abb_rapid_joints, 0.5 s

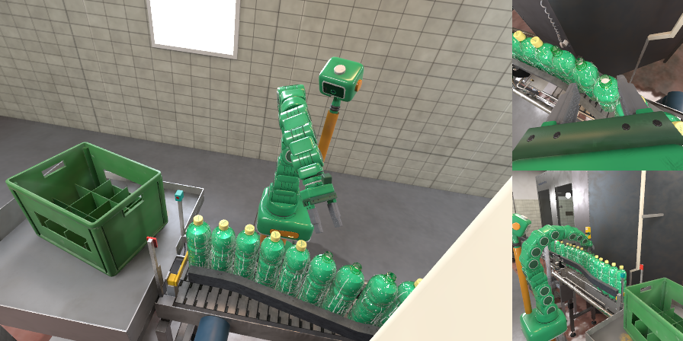R joints -4 -5 7 28 17 12 139, 560 111 382, 67 43 -61, 54 -84 1, 61. Camera 1137 -85 975, -80 -6 -60, -15 98 10
MoveAbsJ [-4.3,-4.6,7.2,28.1,17.3,12.1,138.7], vmax, fine, tool0;
g_MoveTo 61.0;

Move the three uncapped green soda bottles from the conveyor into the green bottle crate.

MoveAbsJ [-5.0,-4.6,6.3,29.1,19.3,9.3,140.8], vmax, fine, tool0;
